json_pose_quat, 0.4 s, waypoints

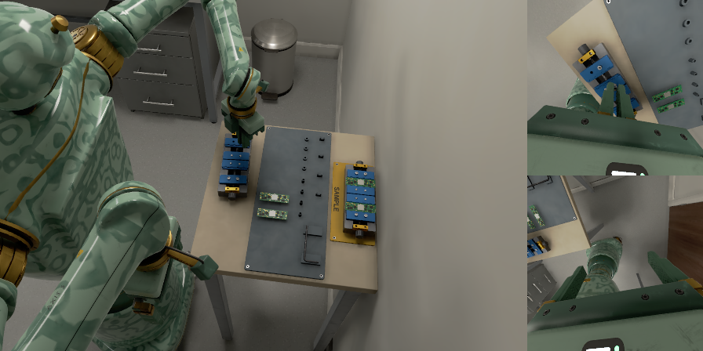R 348 -212 1155, 0 0 -100, 0 -100 0, 110. L 393 248 939, 0 0 -100, 75 -66 0, 7. Base. Camera 525 -419 1804, -6 55 -83, 99 13 1
{"right": {"position": [0.348, -0.212, 1.155], "rotation": [0.001, -1.000, 0.000, 0.000], "gripper": 0.110}, "left": {"position": [0.393, 0.248, 0.939], "rotation": [0.002, 0.911, 0.412, -0.001], "gripper": 0.007}, "base": [0.000, 0.000, 0.000]}

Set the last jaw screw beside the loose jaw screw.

{"right": {"rotation": [0.000, -1.000, 0.000, 0.000]}, "left": {"position": [0.362, 0.277, 0.933], "rotation": [0.001, 0.804, 0.595, -0.003], "gripper": 0.000}}
